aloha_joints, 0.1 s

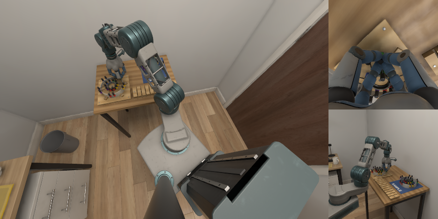R joints 24 -35 32 85 -6 60 -144, 648 43 56, 3 6 -100, -94 33 -1, 5, tips 0 -17 156, 9 0 157, 0 7 151, -13 0 156. Torso joints 511. Base. Camera -12 125 651, 37 -27 -89, -59 -81 0
[0.412, -0.606, 0.560, 1.486, -0.110, 1.054, -2.516, 0.03, 0.000, -0.017, 0.156, 0.009, 0.000, 0.157, 0.000, 0.007, 0.151, -0.013, 0.000, 0.156, 0.511, 0.000, 0.000, 0.000]

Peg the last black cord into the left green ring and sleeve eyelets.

[0.408, -0.599, 0.573, 1.478, -0.114, 1.058, -2.515, 0.00, 0.000, 0.009, 0.139, -0.028, 0.000, 0.126, 0.000, -0.019, 0.131, 0.024, 0.000, 0.127, 0.510, 0.000, 0.000, 0.000]
